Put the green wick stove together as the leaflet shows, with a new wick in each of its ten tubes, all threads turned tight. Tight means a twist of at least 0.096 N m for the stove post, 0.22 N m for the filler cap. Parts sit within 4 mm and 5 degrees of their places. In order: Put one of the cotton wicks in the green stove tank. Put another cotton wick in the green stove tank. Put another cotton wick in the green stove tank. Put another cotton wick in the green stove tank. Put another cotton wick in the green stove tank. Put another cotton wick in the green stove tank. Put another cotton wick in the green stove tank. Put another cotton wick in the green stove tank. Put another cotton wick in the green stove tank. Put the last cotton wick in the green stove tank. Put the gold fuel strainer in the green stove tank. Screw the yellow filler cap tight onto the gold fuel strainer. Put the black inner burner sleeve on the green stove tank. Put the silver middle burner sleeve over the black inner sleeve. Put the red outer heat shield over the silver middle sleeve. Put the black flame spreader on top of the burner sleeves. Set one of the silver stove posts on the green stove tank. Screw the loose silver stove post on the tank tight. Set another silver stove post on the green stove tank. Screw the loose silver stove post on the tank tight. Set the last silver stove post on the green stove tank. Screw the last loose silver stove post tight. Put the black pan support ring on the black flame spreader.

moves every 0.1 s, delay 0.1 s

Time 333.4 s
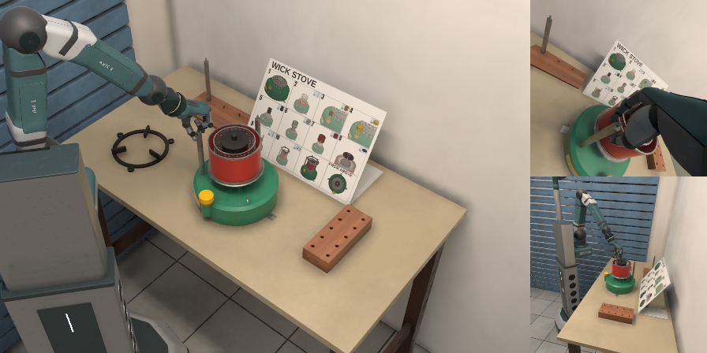C545 R459795596503600501586496551001t503535624i528559625m507544570e380682546

Rt506511498i496489497
Rt510512498i494487496
Rt511508499i495492498
Ri496493497
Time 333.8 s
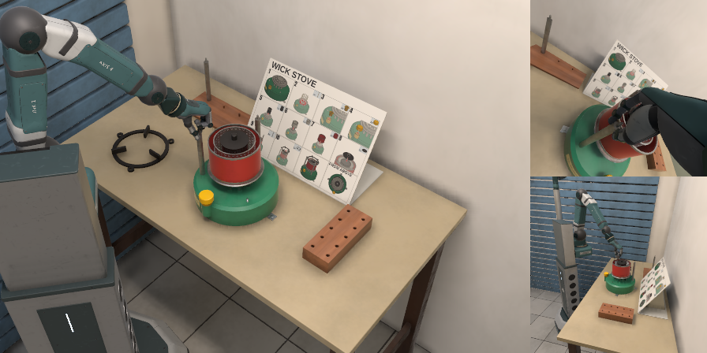C545 R459795596503600501586496551000t506538624i524556625m507544570e380682546

Rt511508498
Rt511510497i497492496
Rt511511496i496491496
hold
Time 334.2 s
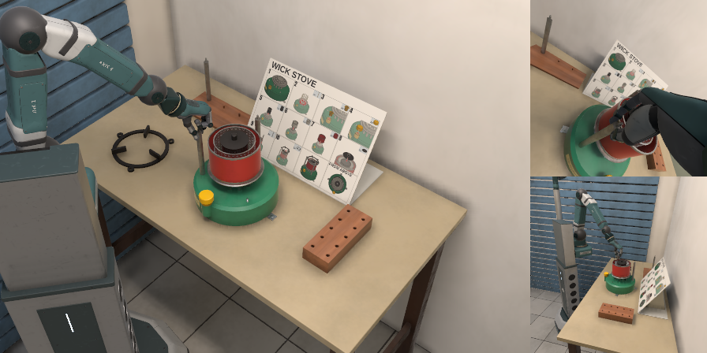C545 R459795596503600501586496551000t509536624i521558625m507544570e380682546

Rt510512495i496489495
Rt509513495
Ri499488496
Rt503500499i499501500
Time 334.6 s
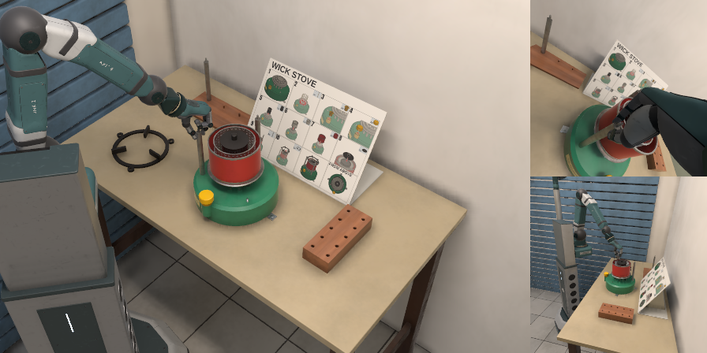C545 R459795596503600501586497551002t514534624i516559625m507544570e380682546

Rt503497499i500504500
Rt502496500i499505500
Rt498498500i502503500
Rt492500500i507501500
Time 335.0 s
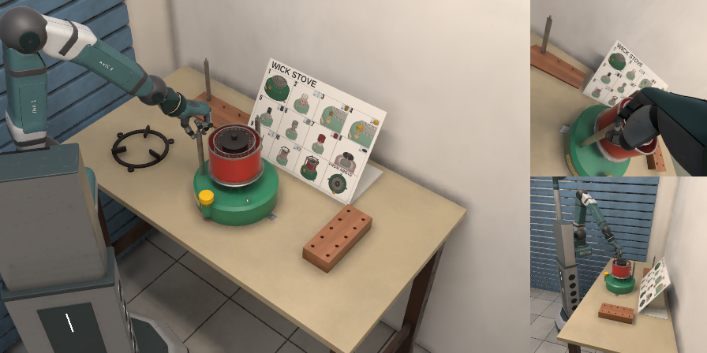C545 R459795596503600501586496551008t516531624i516564625m507544570e380682546

Rt488504500i511497500
Rt489506500i511495500
Rt495507500i505493499
Rt503510499i498490498
